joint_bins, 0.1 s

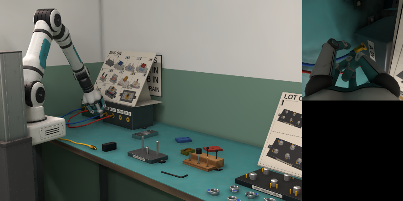R joints -19 25 112 -31 25 131, 623 140 54, 40 -10 -91, 6 -99 13, 17, tips 0 -22 145, -22 7 85, -3 -1 131, -14 20 146, 14 6 110. Torso joints 586. Base. Camera -1005 -1432 531, 79 59 -18, 60 -80 -1

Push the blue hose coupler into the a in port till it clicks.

128 128 128 128 128 128 25 128 133 128 128 128 128 128 128 128 130 125 129 128 128 128 128 128 128 128
